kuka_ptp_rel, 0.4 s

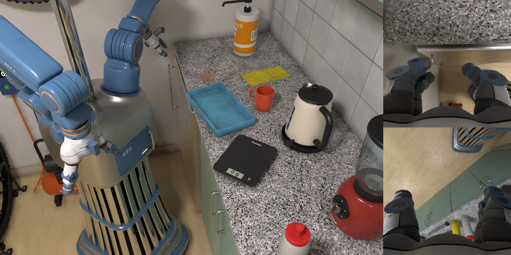R joints 3 1 -5 114 -22 64 -89, 359 -300 1233, 0 0 -100, 0 100 0, 115, tips 0 -72 116, 15 70 117, -15 70 117. L joints 108 49 -30 91 91 65 -53, -191 646 947, 39 44 -81, 74 -68 -1, 48, tips 0 36 116, 15 -35 117, -15 -35 117. Torso joints 312. Camera 878 -595 1826, -44 61 -66, 83 56 -3

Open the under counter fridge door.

L: PTP_REL {A1 6.67, A2 13.62, A3 4.07, A4 -15.48, A5 6.30, A6 0.25, A7 4.18}
L: GRIP(48.7)
